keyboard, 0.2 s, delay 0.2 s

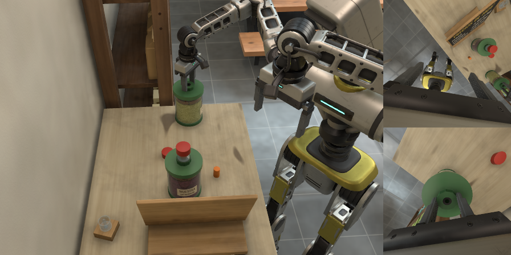R -19 880 1143, -1 100 0, -54 0 -84, 44. L 196 579 625, 0 100 0, -67 0 74, 110. Base. Camera 1053, 0 70 72, 100 1 0

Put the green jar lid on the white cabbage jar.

R> e20 x10
